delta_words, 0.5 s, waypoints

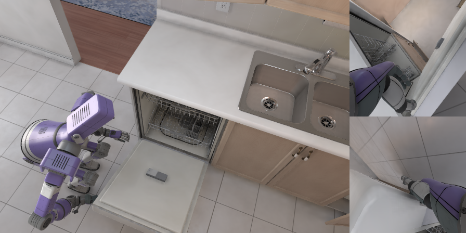R -393 1759 475, 84 -46 28, 48 88 0, 0, tips 65 94 81, 22 78 104, 5 84 111, -14 83 105. L -320 1864 944, 66 75 -7, -74 66 12, 36, tips 15 -22 124, 21 -72 125, 5 -72 125, -13 -73 122. Camera 2114, 3 84 53, 100 -4 0

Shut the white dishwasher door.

R right 23 up 131 away 54 tipnear 4 ccw 15 tipright 24t499501499i503501501m500500500r501485498 L right 0t500500500r500500500
